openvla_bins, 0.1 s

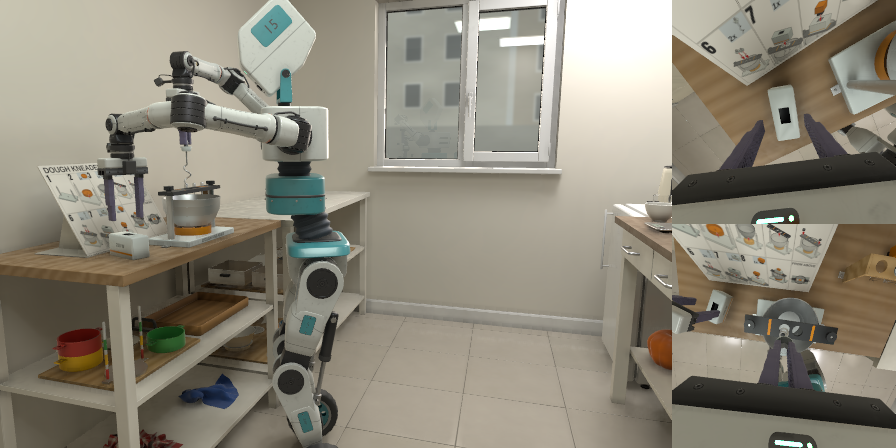R -505 -278 1706, 0 99 16, 30 -15 94, 13. L -611 -26 1484, 0 99 16, 62 -12 77, 74. Base. Camera 1189, 0 -99 -16

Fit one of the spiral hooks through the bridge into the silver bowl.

128 130 129 128 128 128 0 128 128 128 128 128 128 147 128 128 128
